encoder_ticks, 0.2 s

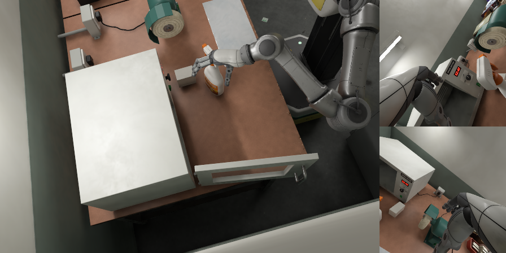R joints 106 59 -63 100 -96 94 -116, 574 -96 1189, 0 0 -100, 100 0 0, 104, tips 9 -10 133, 25 112 135, 7 113 135, -11 113 131. L joints 37 71 -23 134 42 -69 31, 632 305 1059, 48 13 -87, -80 48 -37, 104, tips 9 10 133, 25 -112 135, 6 -113 135, -11 -113 131. Torso joints 636. Camera 747 839 2015, 1 -36 -93, -96 25 -11
3255,2717,1336,3182,951,3112,729,104,9,-10,133,25,112,135,7,113,135,-11,113,131,2471,2852,1792,3568,2523,1268,2401,104,9,10,133,25,-112,135,6,-113,135,-11,-113,131,636

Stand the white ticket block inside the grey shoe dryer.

3255,2717,1336,3182,951,3112,729,104,9,-10,133,25,112,135,7,113,135,-11,113,131,2570,2772,1706,3530,2467,1231,2380,104,9,10,133,25,-112,135,6,-113,135,-11,-113,131,636
